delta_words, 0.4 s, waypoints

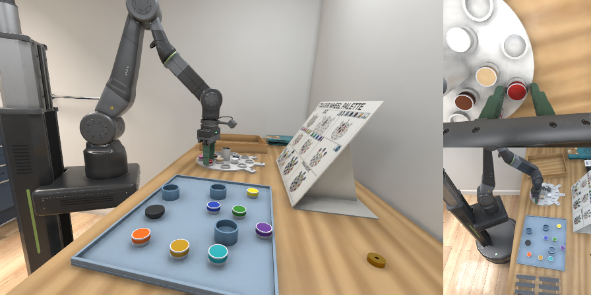R -38 219 739, 0 100 0, -32 0 -95, 42. Camera 249, 1 22 97, 100 -5 0

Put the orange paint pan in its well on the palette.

R left 1 up 8 tipaway 0 close 4
